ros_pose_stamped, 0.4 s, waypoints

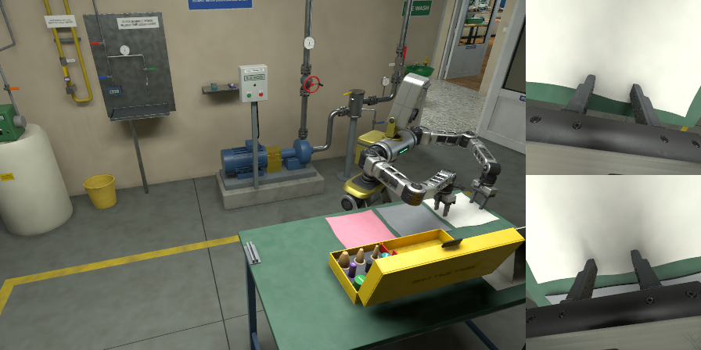R 366 3 16, 5 10 -99, 90 -43 0, 51. L 463 201 16, -4 -9 -99, -91 42 0, 52. Base. Camera 845 -1603 1037, -66 57 -49, 66 75 -2
right_pose: {position: {x: 0.3657, y: 0.0028, z: 0.0165}, orientation: {x: -0.843, y: -0.535, z: -0.045, w: 0.029}}
right_gripper: {position: 0.0507}
left_pose: {position: {x: 0.4634, y: 0.2011, z: 0.0160}, orientation: {x: 0.537, y: -0.842, z: 0.027, w: 0.043}}
left_gripper: {position: 0.0519}
base: {forward: 0.0000, left: 0.0000, turn_left: 0.000}

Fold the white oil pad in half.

right_pose: {position: {x: 0.3668, y: 0.0032, z: 0.0135}, orientation: {x: -0.844, y: -0.534, z: -0.041, w: 0.030}}
right_gripper: {position: 0.0408}
left_pose: {position: {x: 0.4637, y: 0.2011, z: 0.0120}, orientation: {x: 0.537, y: -0.842, z: 0.028, w: 0.044}}
left_gripper: {position: 0.0376}
base: {forward: -0.0002, left: 0.0000, turn_left: 0.000}
